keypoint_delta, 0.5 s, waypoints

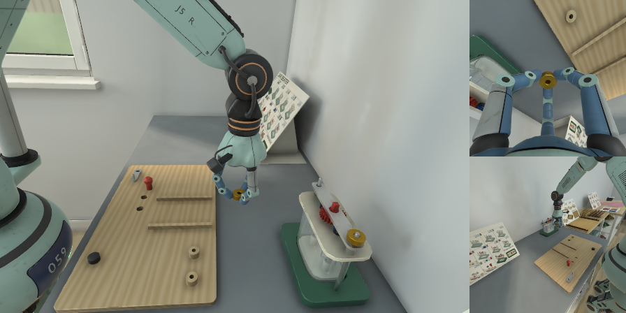R 24 337 431, 0 100 0, -45 0 89, 23, tips 0 -19 145, 17 9 145, -17 10 145. Base. Camera 492, 2 49 87, 100 -4 0

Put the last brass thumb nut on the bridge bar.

R609459520508501526498501476t500513494i482489489m517490491 B500500500
